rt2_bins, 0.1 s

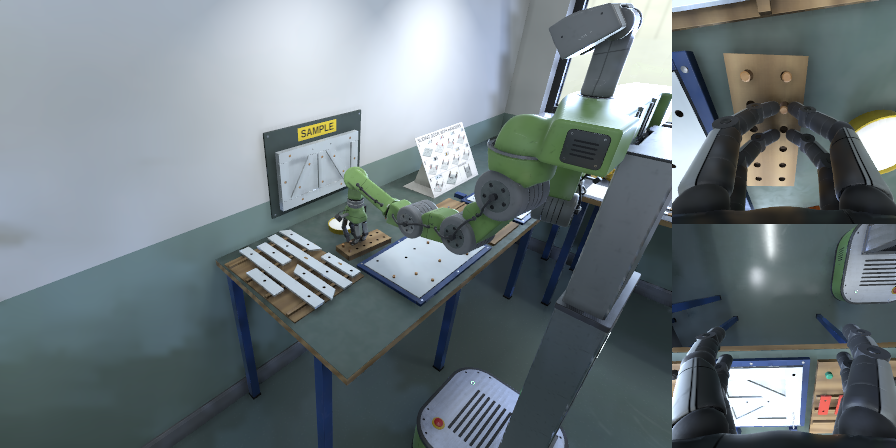R 150 -602 129, 0 0 -100, 0 100 0, 126, tips 18 -74 147, 18 74 147, -18 74 147, -18 -74 147. L 633 102 37, 1 0 -100, 99 -12 1, 7, tips 18 11 147, 18 -12 147, -18 -12 146, -18 10 147. Base. Camera -185 959 809, 63 -59 -51, -68 -73 0

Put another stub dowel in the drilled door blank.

0 128 128 128 128 128 128 0 128 128 128 128 128 128 128 128 128 128 128 128 128 128 128 128 128 128 243 128 131 127 128 125 128 128 130 128 128 127 128 128 128 128
